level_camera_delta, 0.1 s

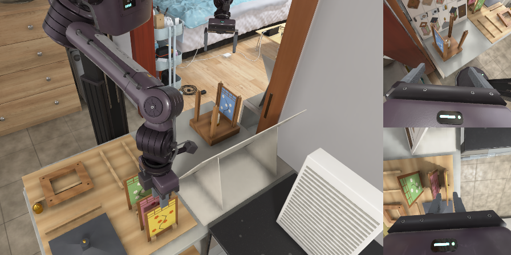R -53 622 415, 1 100 -2, 58 -2 -82, 28. L 145 547 1108, -3 76 -64, -100 0 5, 110. Base. Camera 814, 3 67 74, 100 -4 0

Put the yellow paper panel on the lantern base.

R501500502 L500500500500500500500 B500500500
